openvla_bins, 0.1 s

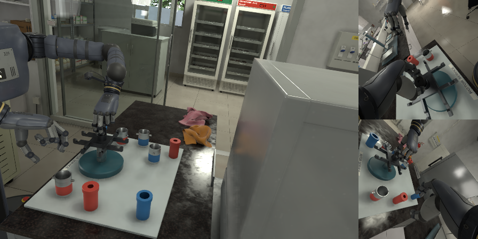R -342 85 623, 21 90 37, 73 -40 56, 47, tips 15 16 124, 23 77 125, 6 77 125, -10 40 66, -21 40 59. L -287 36 885, -13 91 40, 9 -39 92, 24, tips 15 -27 124, 24 -66 125, 4 -65 125, -10 -42 56, -22 -41 51. Camera 599, 13 -91 -40

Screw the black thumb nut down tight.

128 128 128 128 128 128 124 128 128 128 128 128 128 128 128 128 128 128 128 128 128 128 128 128 128 123 162 144 22 128 128 128 128 128 128 128 128 128 128 128 128 128 128 128
